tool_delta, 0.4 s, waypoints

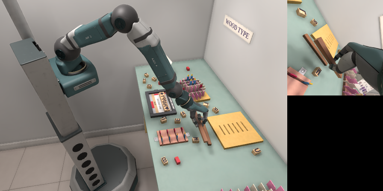R 238 714 582, 9 94 -33, 99 -7 8, 3, tips 15 34 124, 15 61 125, 7 45 63. Base. Camera 824, -4 66 75, 100 5 0

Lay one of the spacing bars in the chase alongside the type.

R589470462499511498497t502517494i503484494m500500500 B500500500
